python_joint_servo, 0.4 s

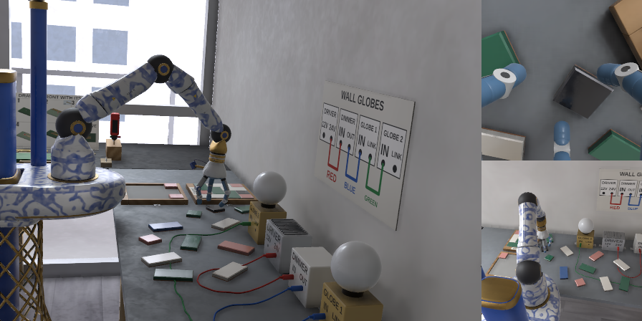R joints -15 50 -5 90 4 47 -14, 543 98 41, -10 -4 -99, 91 40 -11, 74, tips 0 -45 147, 39 22 146, -39 23 146. Torso joints 582. Base. Camera 114 -1829 638, 26 94 -22, 97 -25 8
arm.servo_j([-0.270, 0.868, -0.088, 1.563, 0.067, 0.821, -0.252])
arm.gripper.move(0.074)
arm.move_thumb(0.000, -0.045, 0.147)
arm.move_index(0.039, 0.022, 0.146)
arm.move_middle(-0.039, 0.023, 0.146)
torso.move(0.582)
base.move(0.000, 0.000, 0.000)

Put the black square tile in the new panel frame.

arm.servo_j([-0.260, 0.895, -0.079, 1.541, 0.070, 0.815, -0.267])
